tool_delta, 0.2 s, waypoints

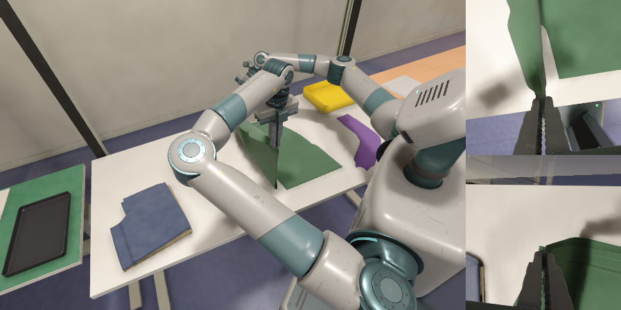R -61 729 1057, -57 79 -22, 74 61 29, 5. L 89 607 646, 0 100 0, 93 0 37, 5. Base. Camera 886, -7 71 70, 100 9 0

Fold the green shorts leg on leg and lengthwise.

R500480515500500500499 L501475500500500500499 B492488500
